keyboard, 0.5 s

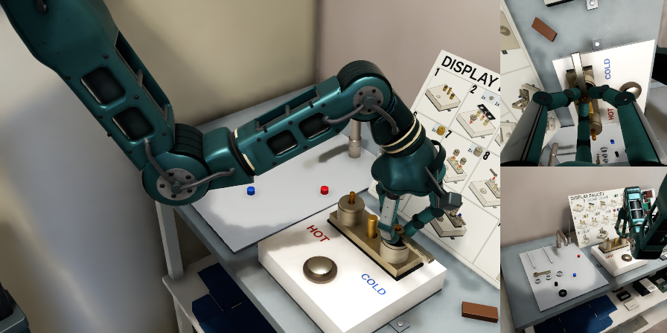R 202 577 615, 0 100 -1, -99 1 15, 14, tips 0 -14 151, 15 8 151, -13 7 151. Base. Camera 693, -2 59 80, 100 4 0

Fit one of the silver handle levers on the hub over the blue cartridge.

> f11 x3 index 0 0 -1
